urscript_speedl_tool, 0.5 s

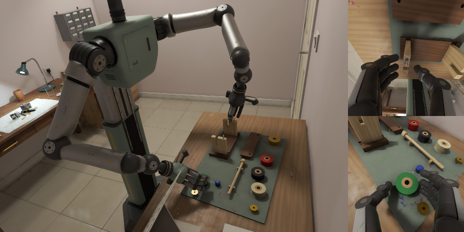R -1 722 699, 75 62 21, 40 -18 -90, 61, tips 0 -40 145, 23 38 147, 0 38 147, -23 39 147. L 202 629 992, -18 97 15, -51 4 -86, 32, tips 0 26 145, 23 -24 147, 0 -24 147, -23 -24 147. Base. Camera 762, -7 51 86, 99 15 0

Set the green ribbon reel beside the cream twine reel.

speedl(in_tool([0.001, -0.001, 0.013, 0.00, 0.00, 0.01]), a=5) # right
rq_move(129) # right
set_thumb([0.000, 0.000, 0.000]) # right
set_index([0.000, 0.000, 0.000]) # right
set_middle([0.000, 0.000, 0.000]) # right
set_ring([0.000, 0.000, 0.000]) # right
speedl(in_tool([0.000, 0.000, 0.000, 0.00, 0.00, 0.00]), a=5) # left
rq_move(190) # left
set_thumb([0.000, 0.000, 0.000]) # left
set_index([0.000, 0.000, 0.000]) # left
set_middle([0.000, 0.000, 0.000]) # left
set_ring([0.000, 0.000, 0.000]) # left
set_base([0.000, 0.000, 0.000])
